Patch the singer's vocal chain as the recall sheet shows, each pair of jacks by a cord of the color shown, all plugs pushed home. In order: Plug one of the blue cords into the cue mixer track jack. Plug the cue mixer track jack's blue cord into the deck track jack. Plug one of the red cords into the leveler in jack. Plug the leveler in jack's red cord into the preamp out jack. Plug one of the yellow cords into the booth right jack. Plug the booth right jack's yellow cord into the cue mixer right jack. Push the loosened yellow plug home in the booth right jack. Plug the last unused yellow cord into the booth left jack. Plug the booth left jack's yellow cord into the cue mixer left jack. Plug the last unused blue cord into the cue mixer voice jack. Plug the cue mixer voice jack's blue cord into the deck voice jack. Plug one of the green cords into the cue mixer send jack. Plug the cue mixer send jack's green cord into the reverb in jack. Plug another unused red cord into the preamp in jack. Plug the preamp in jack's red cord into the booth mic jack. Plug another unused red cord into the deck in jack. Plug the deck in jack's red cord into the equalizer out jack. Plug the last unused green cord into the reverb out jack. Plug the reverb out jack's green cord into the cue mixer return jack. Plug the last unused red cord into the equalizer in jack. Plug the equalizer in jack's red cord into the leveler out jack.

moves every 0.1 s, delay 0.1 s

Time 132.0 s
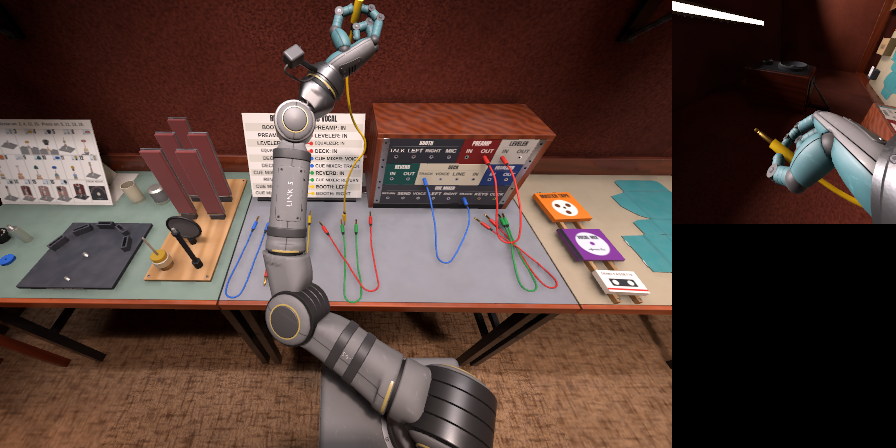C549 R507520380498435576600500502002t516528590i516547591m506538552e482607290 E500549

hold
hold
hold
hold
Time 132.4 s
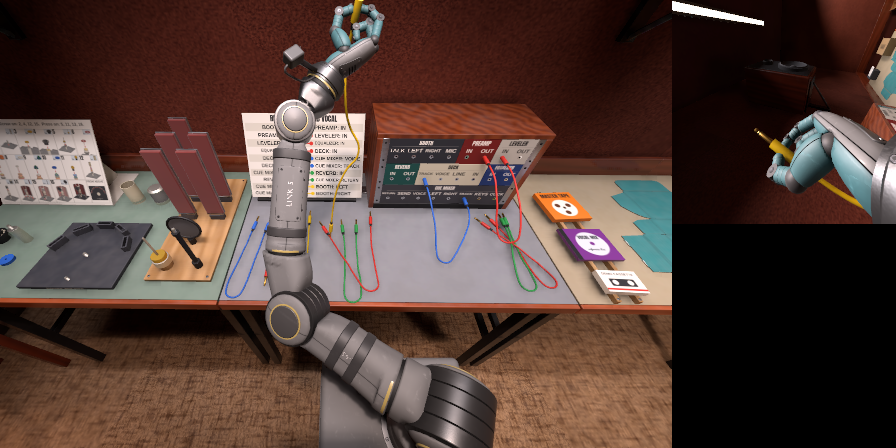C549 R507520380498435576600500502002t516528590i516547591m506538552e482607290 E500549

hold
hold
hold
hold
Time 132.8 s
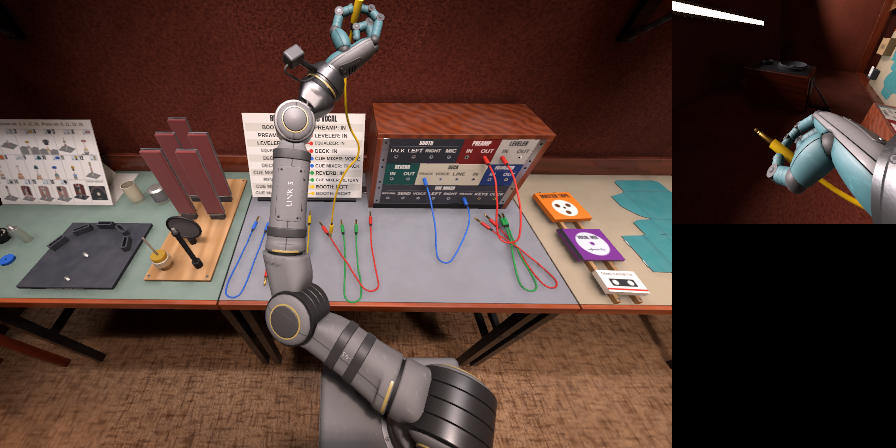C549 R507520380498435576600500502002t516528590i516547591m506538552e482607290 E500549

hold
hold
hold
hold
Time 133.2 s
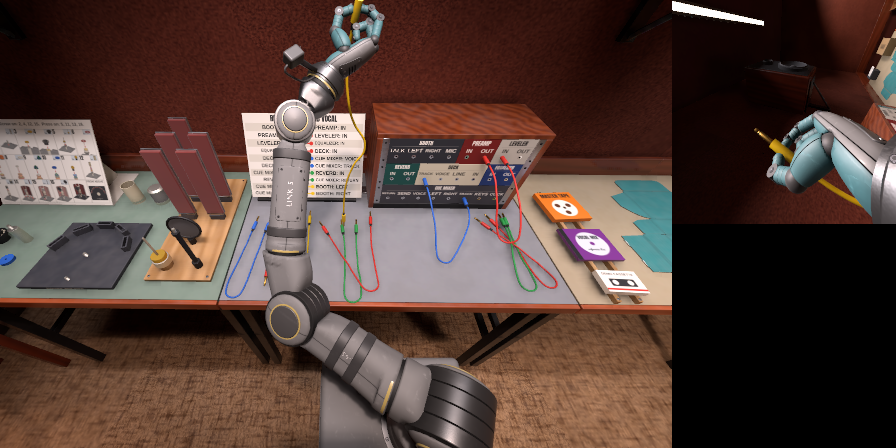C549 R507520380498435576600500502002t516528590i516547591m506538552e482607290 E500549

hold
hold
hold
hold
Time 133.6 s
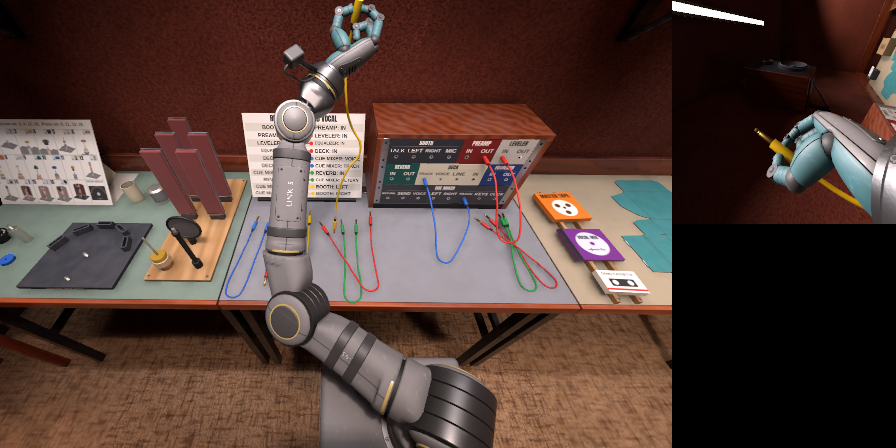C549 R507520380498435576600500502002t516528590i516547591m506538552e482607290 E500549

hold
hold
R505499497
R510500493
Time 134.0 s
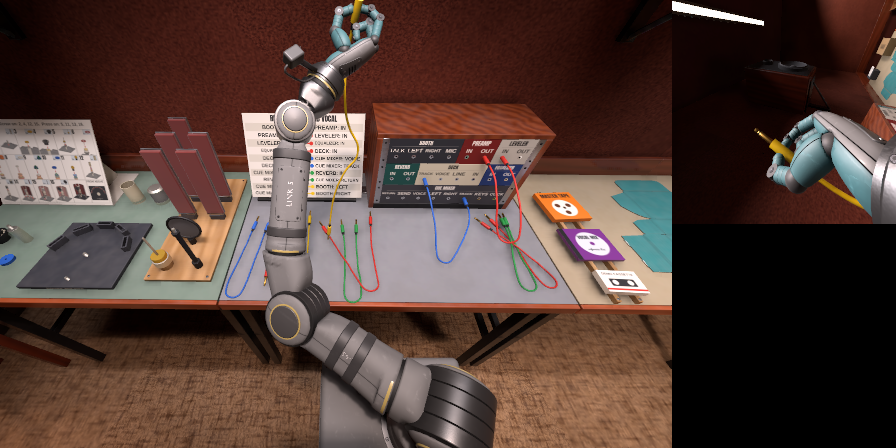C549 R507520380498435576600500502002t516528590i516547591m506538552e482607290 E500549

R516500487
R521500482500500501500
R524500479
R526500477
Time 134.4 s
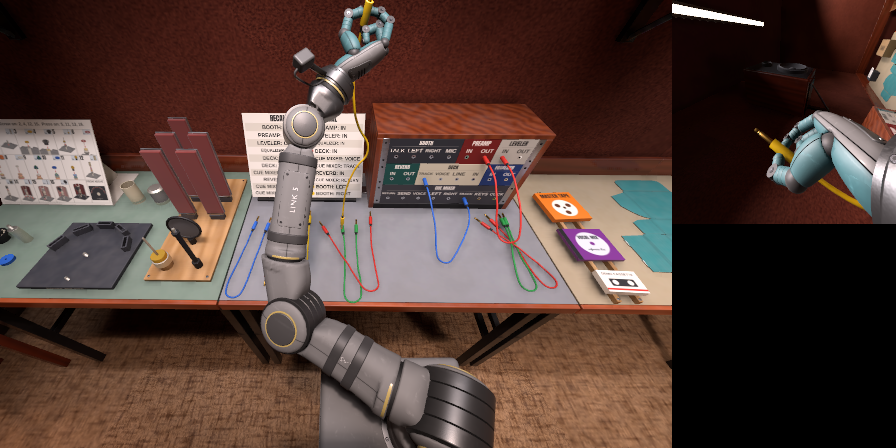C549 R511520376498435576600500502002t516528590i516547591m506538552e481607287 E500549

R529501474t502509496i501492496
R533501470t501505498i500495498
R539502465t501504499i500496499
R544503460
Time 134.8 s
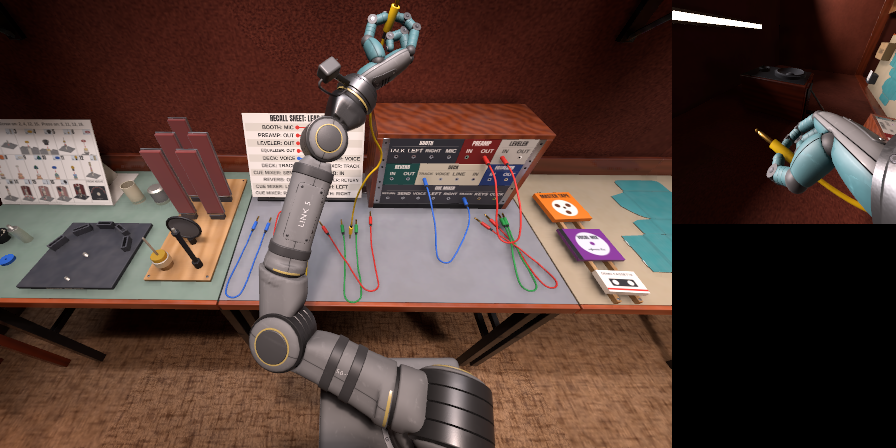C549 R520520367498435576600500502003t516528590i515547592m506538552e477607281 E500549

R547504457i501495497
R548505456
R545506459
R541508464
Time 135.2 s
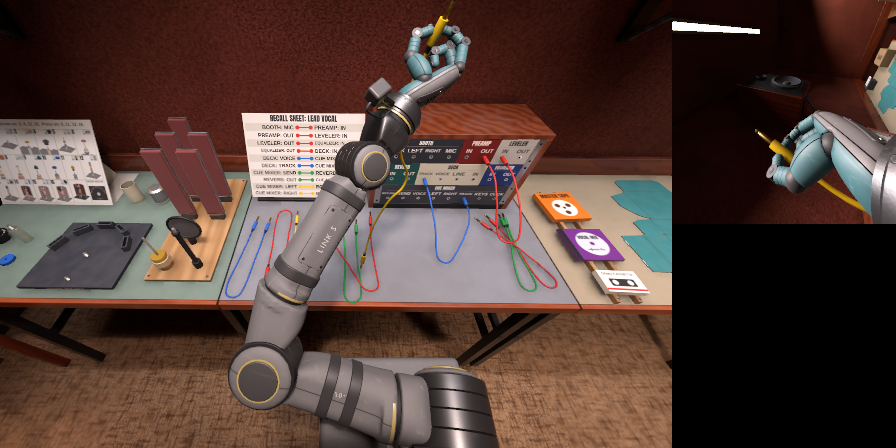C549 R535521353498435576600500502003t516527590i515547592m506538552e474602269 E500549

R535509470
R530510475
R527511477
R524512479
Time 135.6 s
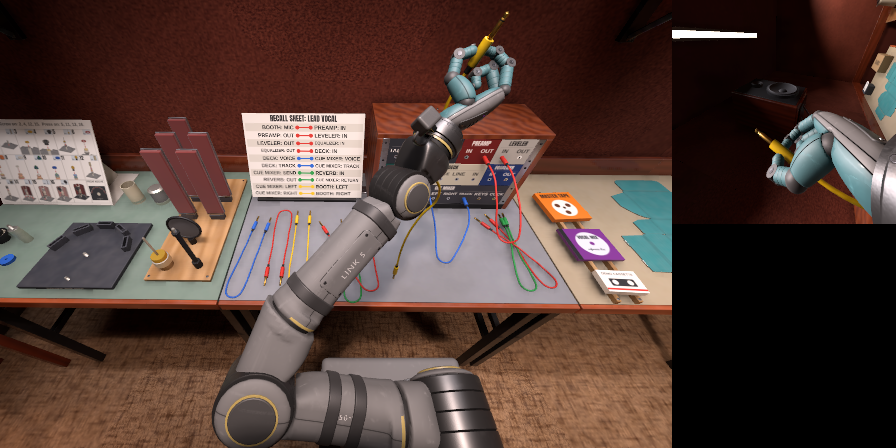C549 R546524343498435576600500502003t516527590i515547592m506538552e474594258 E500549

R521514482e501496487
R517516487e500500492
R512516497
R508515507
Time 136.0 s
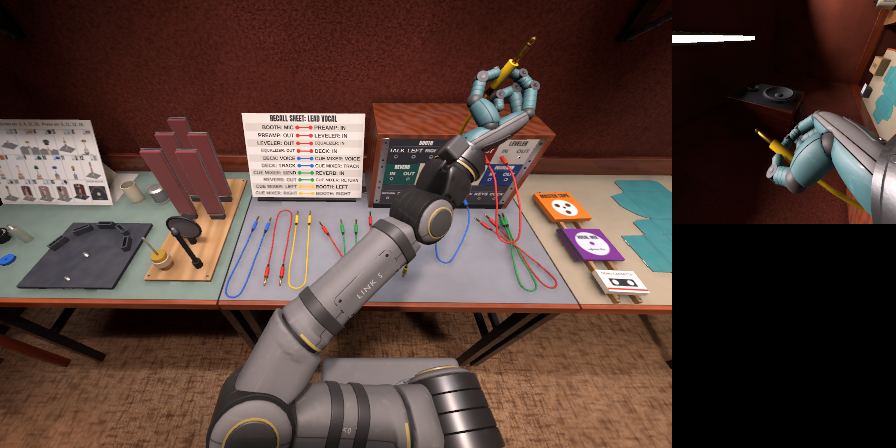C549 R552529337498435576600500502003t516527590i515547592m506538552e475592253 E500549

R508520519499500500500
R509526528497501500500e500502521
R512535536490501499500
R513541540482502498500
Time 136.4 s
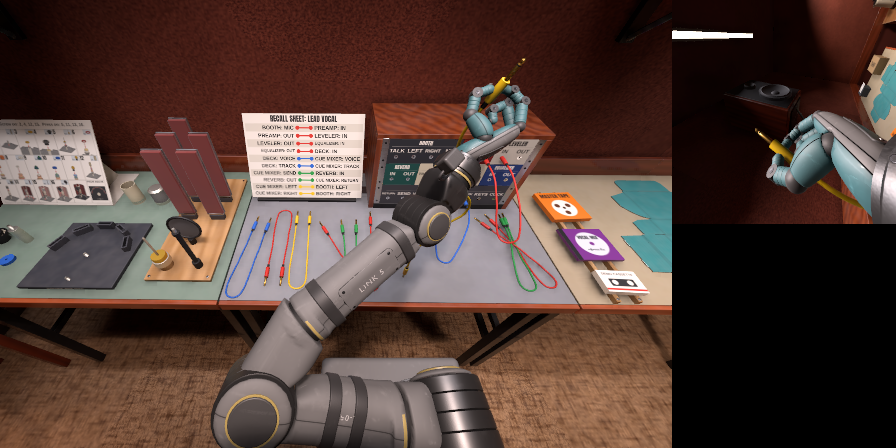C549 R554536343499436577600500502003t516527590i515547592m506538552e474593257 E500549

R514545541475503497500t501506498i501494497
R514546540470504497500t501507497i501493496
R513544537467504497500t501508496i502492495
R513542534465504497500t501509496i502491495
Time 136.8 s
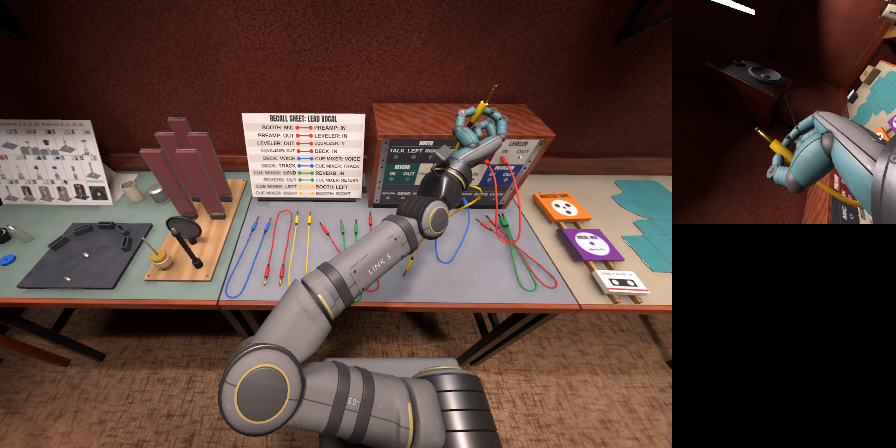C549 R559551356500459591600497498003t516528590i515547592m506538552e476587261 E500549

R512540531465503497500t501510496i502490494
R511538530465503496500i501489494
R511537530465504496500t502510496
R511536529465504496500
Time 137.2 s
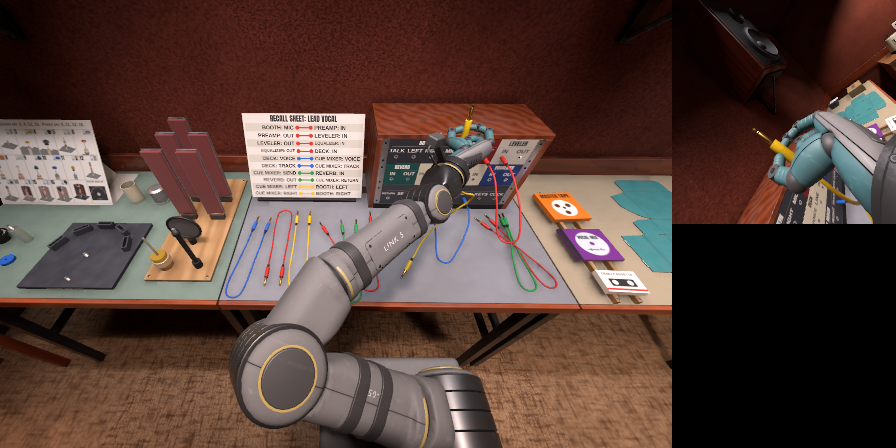C549 R562566367503497600600492497002t515528590i517547592m506538552e483575262 E500549

R511536529465504496500
R511536528466504496500
R511536529466504496500
R511536530466504496500e533480529
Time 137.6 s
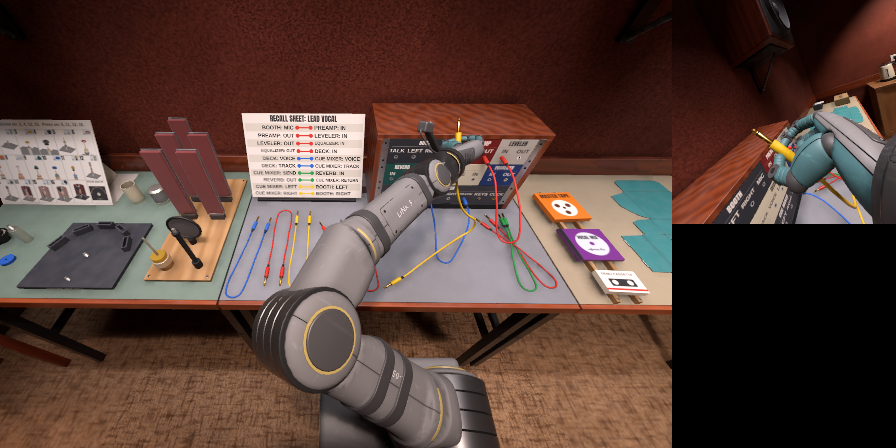C549 R566579376509535593599485496002t515528590i517546592m506538552e491565267 E500549

R511537531465503496500e536484534
R511538531466503496500e536491540
R511540533466504496500
R510543534467504496500
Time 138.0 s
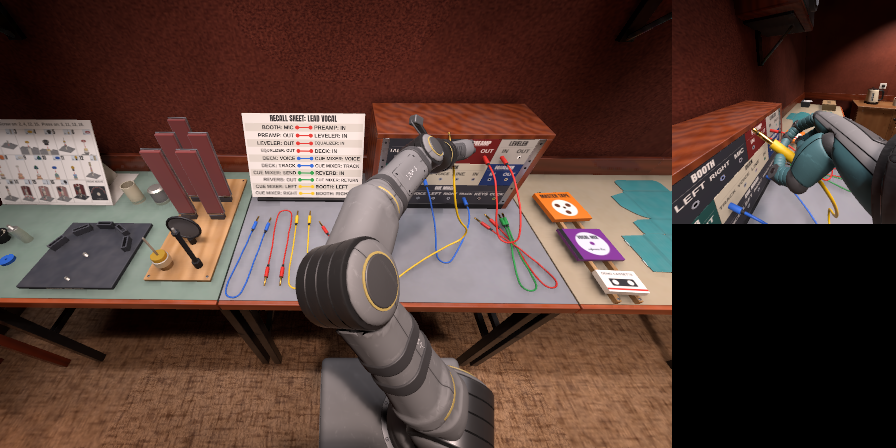C549 R570594387516570570598479499002t515528590i517546592m506538552e504561282 E500549

R510547535469504497500
R509551535472503498500
R508550532480502499500
R507545529488501499500
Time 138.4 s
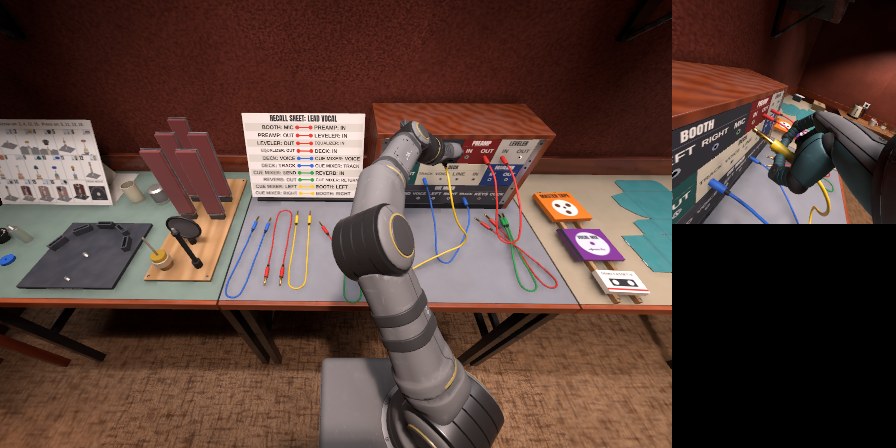C549 R572608396521587545597476502002t515528590i517546592m506538552e510567296 E500549

R505534523495500500500t504510496i501489493
R503523518
R502513512
Rt501507498i501494496
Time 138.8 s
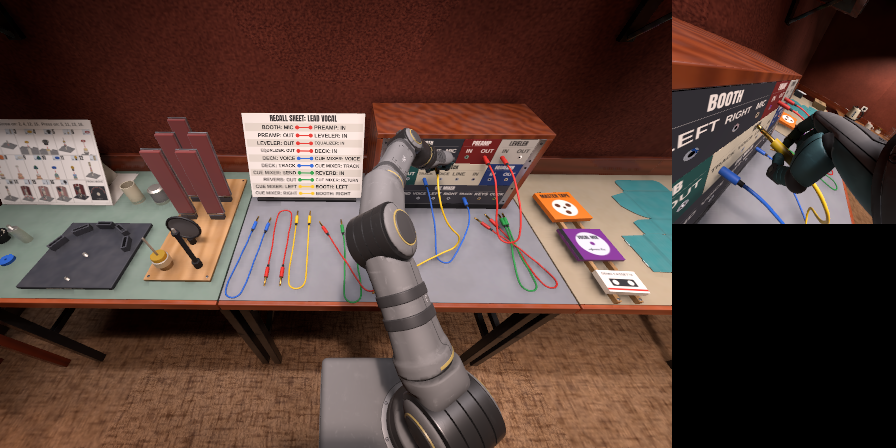C549 R574620403521590538597476503002t517528590i515546592m506538552e515577307 E500549

Rt500504499i501496498
hold
hold
Ri501495497
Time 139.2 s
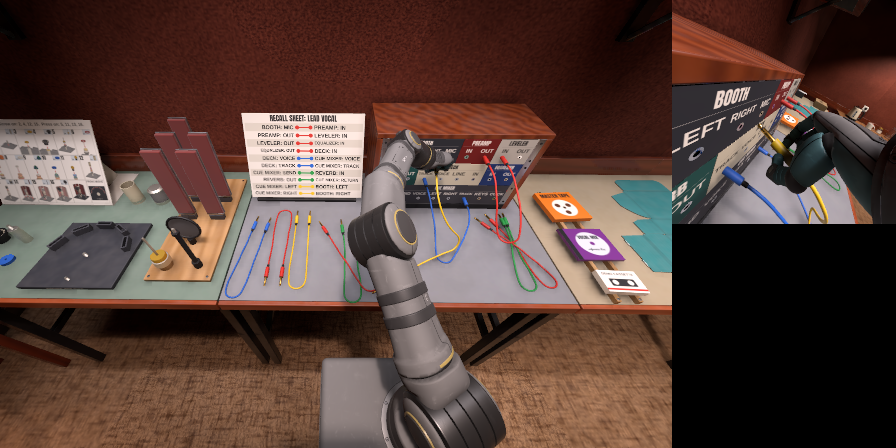C549 R574621404521590539597476503003t517527591i516547592m506538552e516578308 E500549

hold
R499498500
hold
hold
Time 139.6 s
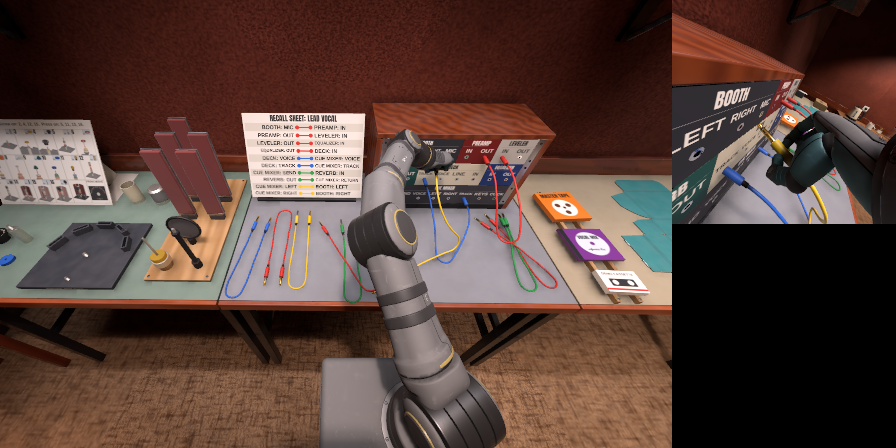C549 R574620404521590539597476503003t516527591i516547592m506538552e516578308 E500549

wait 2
R501500502
R501501504
R501501505
hold
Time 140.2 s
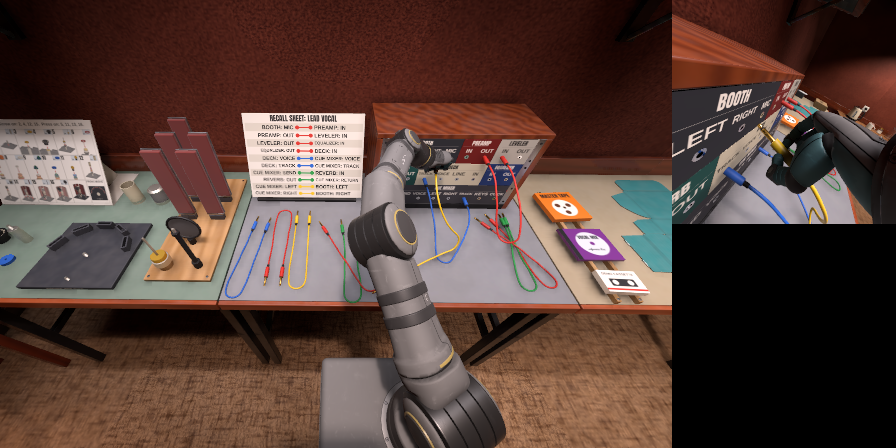C549 R574620405521590539597476503003t516527591i516547592m506538552e516579308 E500549

hold
R501499501
hold
hold
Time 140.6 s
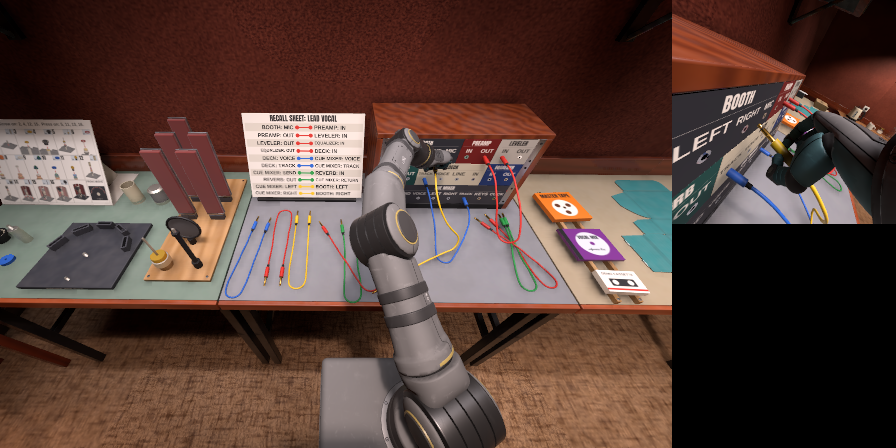C549 R574620406521590539597476503003t516527591i516547592m506538552e517579309 E500549

hold
R501501500498498500500
R501502500497497500500
R501502500495494500500
R501502500494492500500t500505498
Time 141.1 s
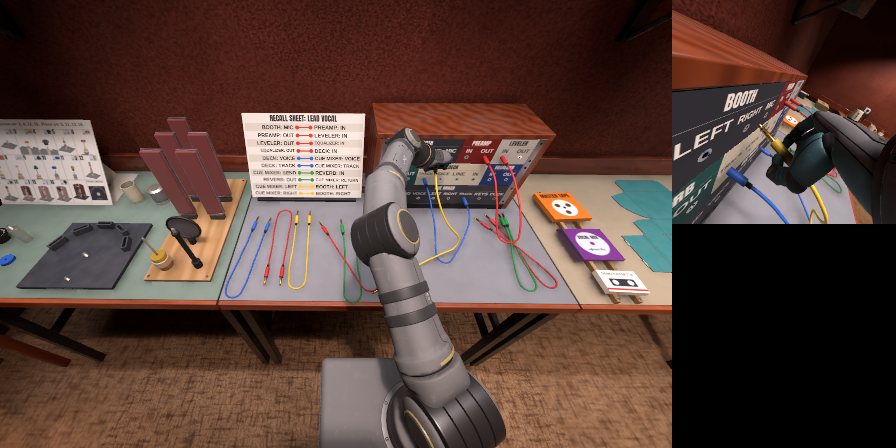C549 R574621406521590537597476506003t516527591i516547592m506538552e517579309 E500549

R501502500493491500500
R501502500493492500500
R501502501494493500500
R501502501496495500500
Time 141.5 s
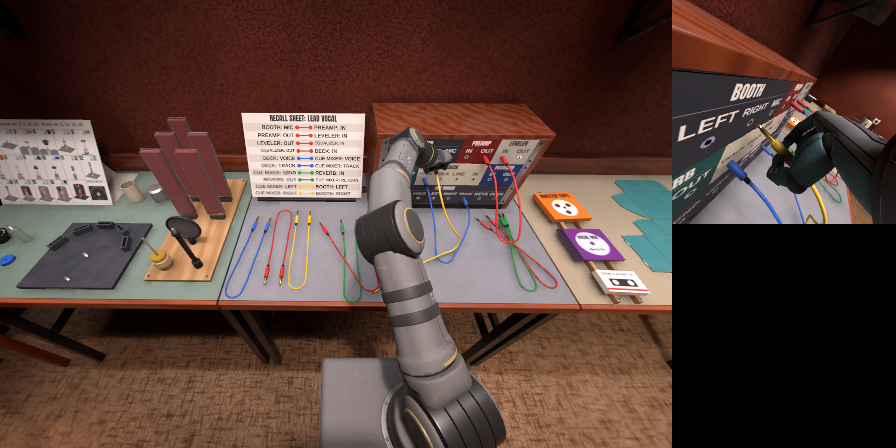C549 R574622406518593532596476516003t516527591i516547592m506538552e519578309 E500549

R501501500497497500500
R501500500498498500500
hold
R500500500
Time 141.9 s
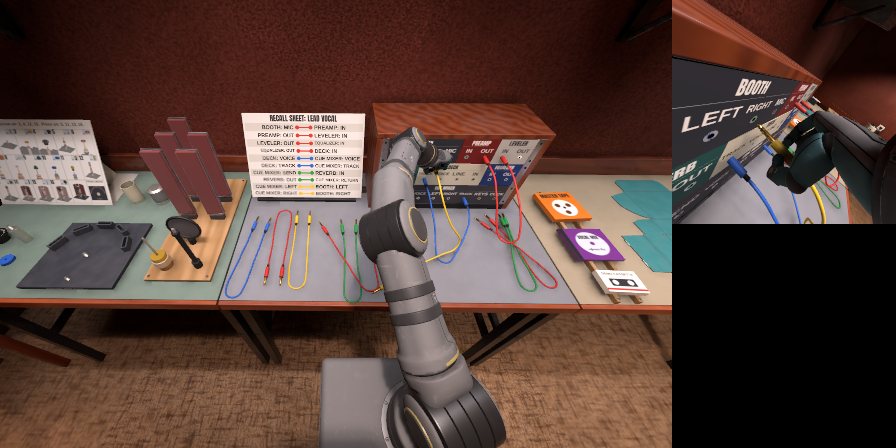C549 R574622406516594530595477521003t516527591i516547592m506538552e520577309 E500549

hold
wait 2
R501500501500501500500
R500500502500502500500
R500500504
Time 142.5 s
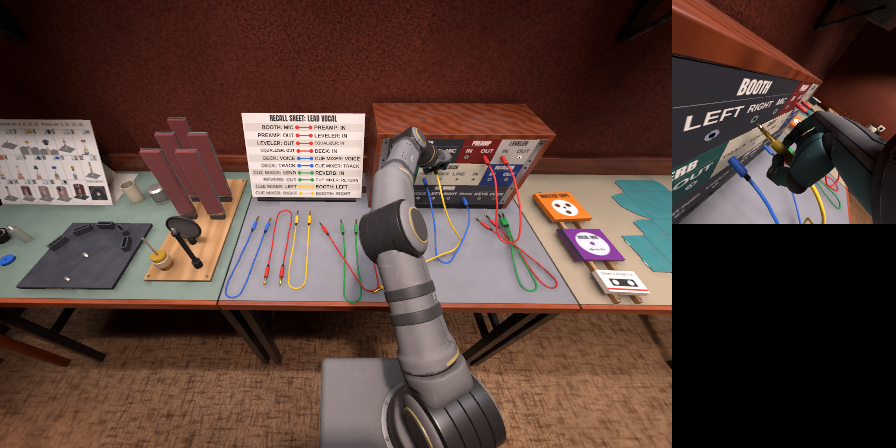C549 R574622406516594529595477521003t516527591i516547592m506538552e520577309 E500549

R500500505
R501500505
R501500506
R501499505
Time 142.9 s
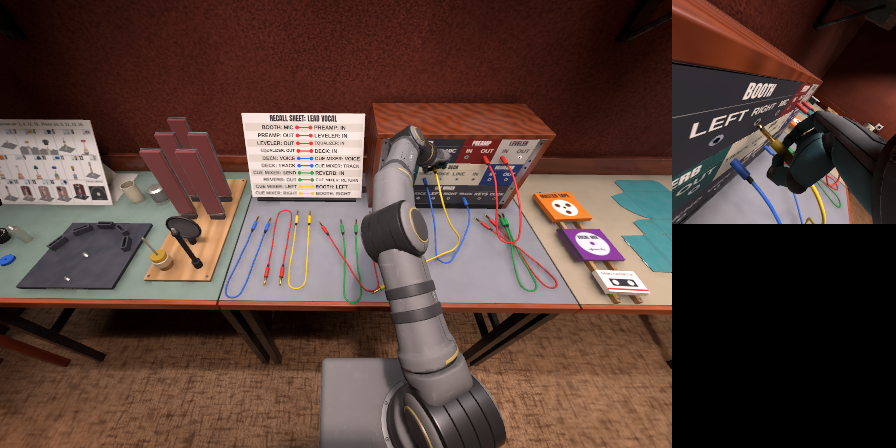C549 R573623408517594529595477520003t516527591i516547592m506538552e521579310 E500549

R501499504501500500500
R501498502505500500500
R500498501510500500500
R500497501515501500500
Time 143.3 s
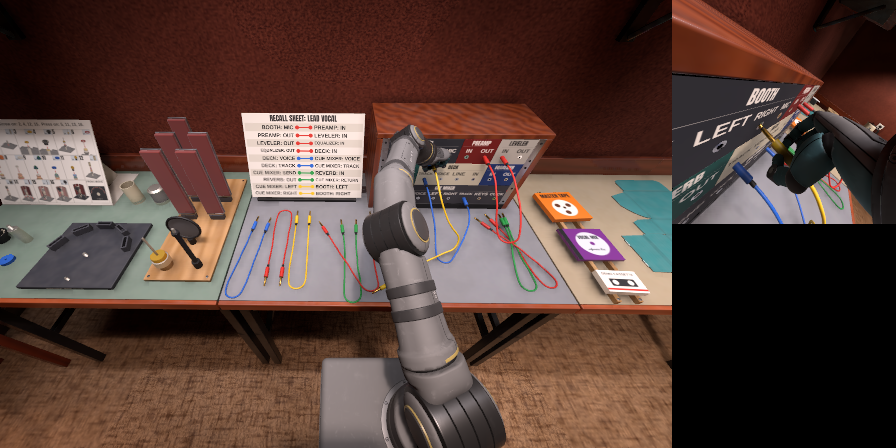C549 R574622409517593532595476519003t516527591i516547592m506538552e522580311 E500549

R500498500517501500500
R501498500518502499500
R501498500518501499500
R501498500516501499500
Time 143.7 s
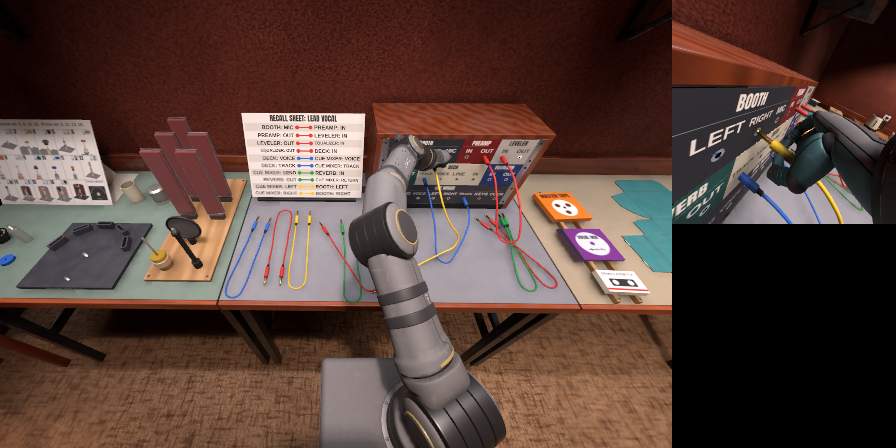C549 R574622410518586548595473513003t516527591i516547592m506538552e516578308 E500549

R501498500513501500500
hold
Rt500505498i501494497
R500499500501500500500t500507497i501493496
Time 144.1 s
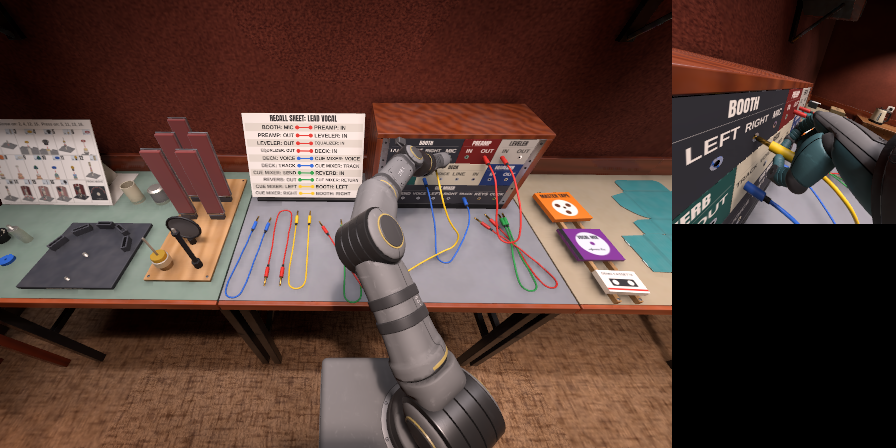C549 R574621410518578559595471508003t515527591i516547592m506538552e511580307 E500549

Ri502492495
Rt501508497
hold
Rt502512494i501489492m500500501
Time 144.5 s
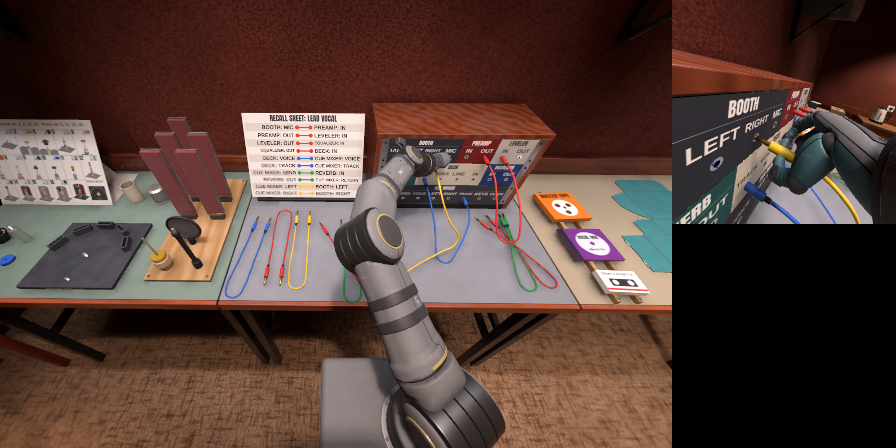C549 R574621410519578560595471508003t514527591i518547592m506538552e511580307 E500549

Rt503518490i502484488
Rt504521487i503482486
R501499501t503517490i503486490
R501499503t503517490i503486490
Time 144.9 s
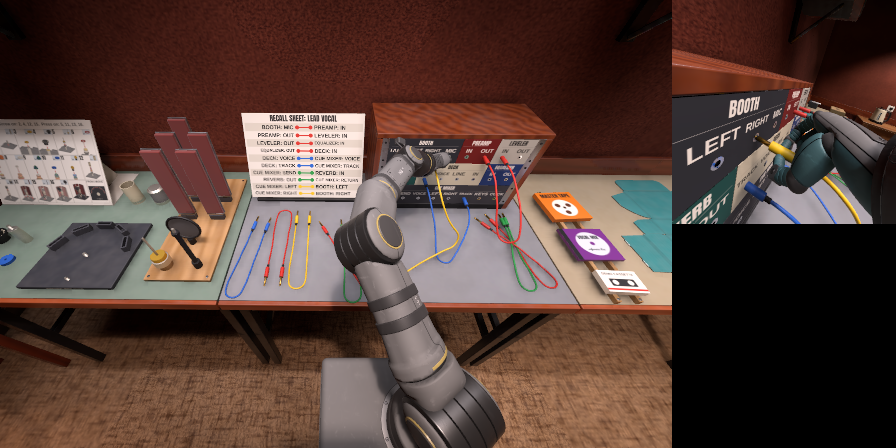C549 R574621410518578559595471508002t515528591i516545591m506538552e511580307 E500549

R501499506t503519488i504484488
R501499510t503521486i504483486
R500499513
R500499517i504483487
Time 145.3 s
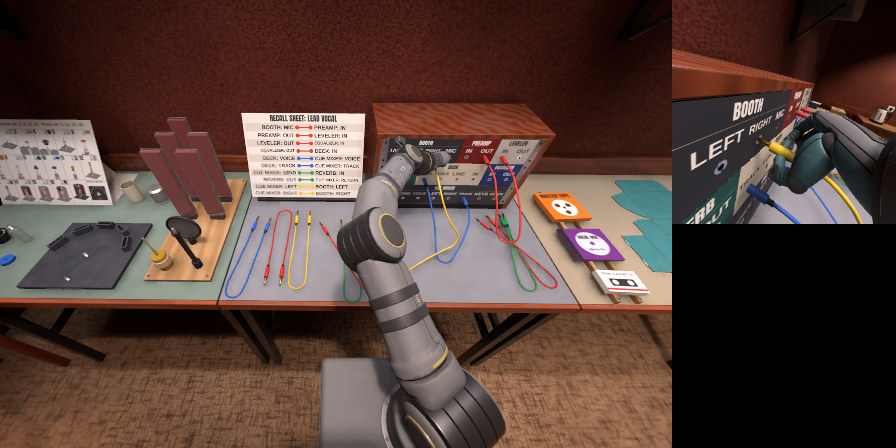C549 R574621412519578559595471508002t514528590i516546591m506539551e512581308 E500549

R500499519
R499499518
R499500518
R499501517
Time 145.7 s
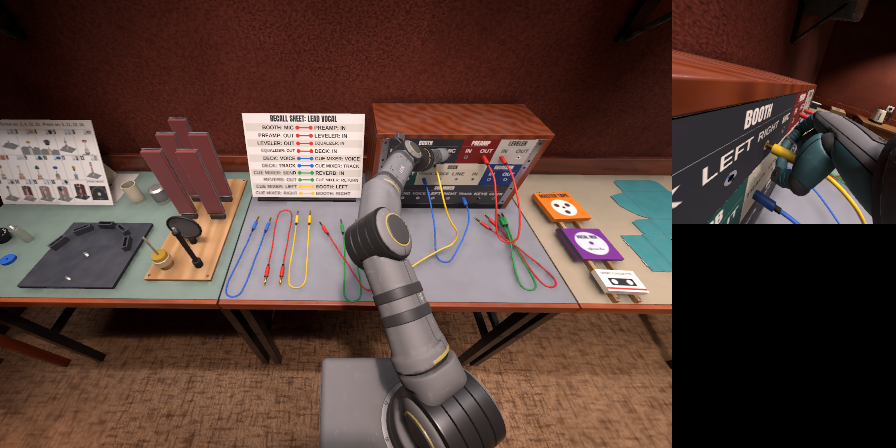C549 R574621417519578559595471508002t511528590i516545591m506539551e515584312 E500549

R499500513
hold
hold
hold
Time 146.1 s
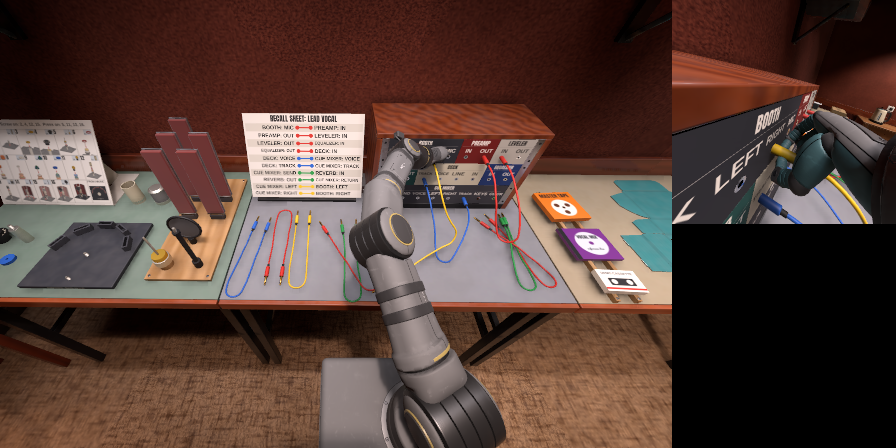C549 R574621419519578559595471507002t511528590i516545591m506539551e517585313 E500549

R499501506
R499501502
R499501499
R499501498
R499501498
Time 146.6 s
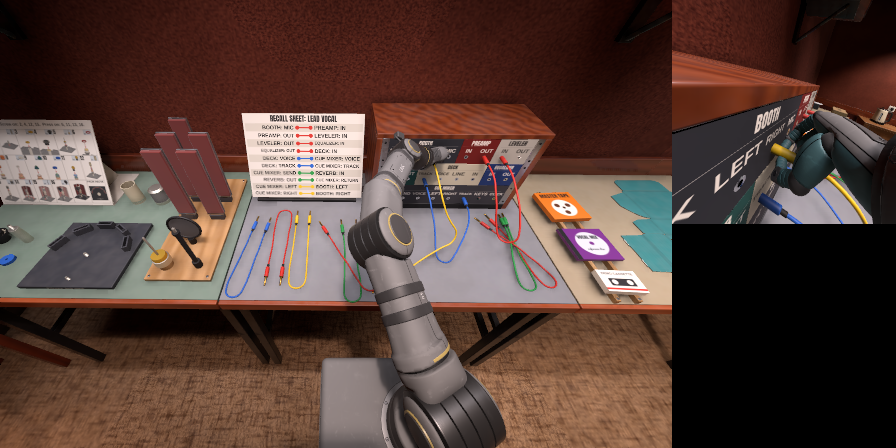C549 R574621418519578560595471508002t511528590i516545591m506539551e516585312 E500549

R499500499
R499500499
hold
hold
hold
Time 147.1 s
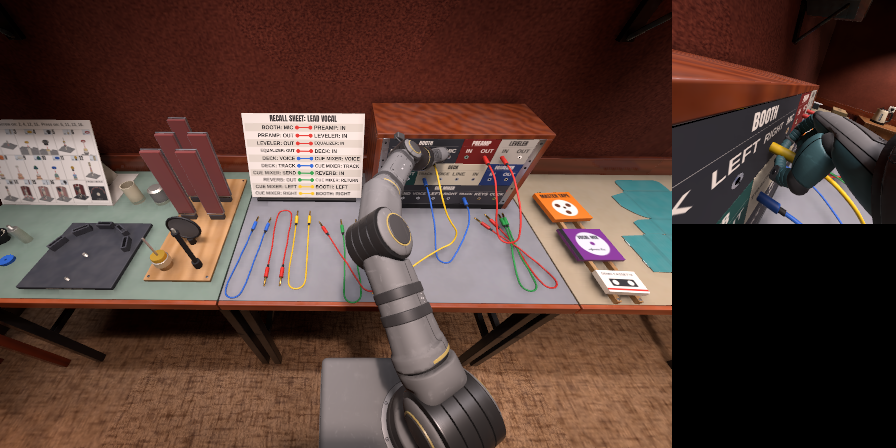C549 R574621416519578559595471508002t513528590i516545591m506539551e515584311 E500549

hold
Rt502511494i502490494m500500501
Rt499500500i500499500
Rt500499500i500501500
Rt500499500i500501500
Rt501498499i500501499
Ri500502499
